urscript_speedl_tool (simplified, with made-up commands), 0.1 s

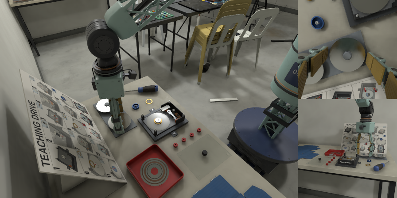R -135 546 474, 0 100 0, 13 0 -99, 104. Base. Camera 1360, -2 68 73, 100 3 0

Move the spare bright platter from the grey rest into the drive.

speedl(in_tool([0.001, 0.000, -0.004, 0.00, 0.00, 0.00]), a=5)
rq_move(162)
set_base([0.000, 0.000, 0.00])
